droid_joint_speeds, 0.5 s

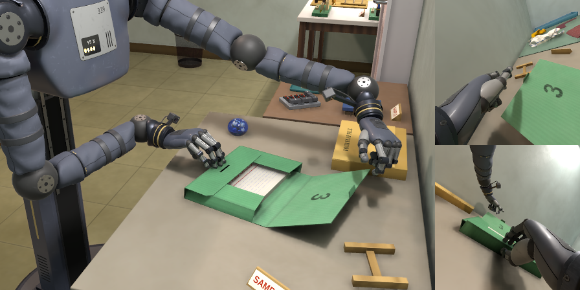R joints 6 3 -79 98 -78 -80 84, 378 99 787, 75 1 -66, 66 -2 75, 14, tips 15 36 123, 21 64 126, 4 66 126, -12 62 122, -27 58 109. L joints 61 16 -33 27 93 -59 -60, 736 157 825, 5 -42 -91, -70 63 -33, 0, tips 64 -96 80, 23 -81 104, 5 -37 69, -10 -35 65, -24 -38 57. Torso joints 654. Base. Camera 925 -851 1392, -44 78 -45, 87 50 0

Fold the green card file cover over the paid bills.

[0.00, 0.00, 0.00, 0.01, 0.00, 0.00, 0.00, 1.00, 0.000, 0.000, 0.000, 0.000, 0.000, 0.000, 0.000, 0.000, 0.000, 0.000, 0.000, 0.000, 0.000, 0.000, 0.000, -0.36, 0.33, -0.13, 0.85, 0.01, 0.12, 0.45, 1.00, 0.000, 0.000, 0.000, 0.000, 0.000, 0.000, 0.000, -0.004, -0.005, 0.000, -0.005, -0.006, 0.000, 0.000, 0.000, -0.002, 0.000, 0.000, 0.000]
